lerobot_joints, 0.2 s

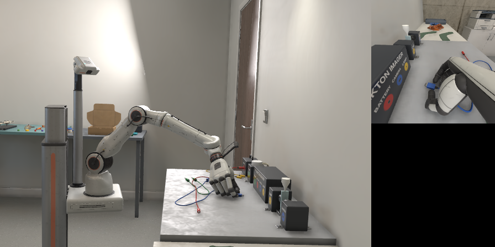R joints 31 35 78 -67 55 115, 671 -513 -1, 47 -25 -85, -48 -88 0, 13, tips 24 42 155, 25 92 156, 9 61 105, -14 57 93, -30 56 84. Torso joints 299. Base. Camera 14 -2087 507, 24 96 -11, 97 -24 3
{"j1.pos": 30.9, "j2.pos": 34.9, "j3.pos": 78.3, "j4.pos": -67.2, "j5.pos": 55.2, "j6.pos": 114.8, "grip.pos": 10, "thumb_x.pos": 24.4, "thumb_y.pos": 41.8, "thumb_z.pos": 154.6, "index_x.pos": 24.6, "index_y.pos": 91.5, "index_z.pos": 156.4, "middle_x.pos": 8.7, "middle_y.pos": 61.3, "middle_z.pos": 105.0, "ring_x.pos": -13.7, "ring_y.pos": 57.0, "ring_z.pos": 93.5, "little_x.pos": -29.9, "little_y.pos": 55.6, "little_z.pos": 84.2, "t1.pos": 299.3, "forward.pos": 0.0, "left.pos": 0.0, "turn_left.pos": 0.0}

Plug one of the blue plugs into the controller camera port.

{"j1.pos": 30.9, "j2.pos": 35.3, "j3.pos": 78.7, "j4.pos": -67.5, "j5.pos": 54.7, "j6.pos": 115.7, "grip.pos": 10, "thumb_x.pos": 23.9, "thumb_y.pos": 42.1, "thumb_z.pos": 154.5, "index_x.pos": 24.5, "index_y.pos": 91.4, "index_z.pos": 156.5, "middle_x.pos": 8.6, "middle_y.pos": 61.6, "middle_z.pos": 105.4, "ring_x.pos": -13.8, "ring_y.pos": 57.0, "ring_z.pos": 93.4, "little_x.pos": -29.5, "little_y.pos": 55.6, "little_z.pos": 84.2, "t1.pos": 299.3, "forward.pos": 0.0, "left.pos": 0.1, "turn_left.pos": 0.0}
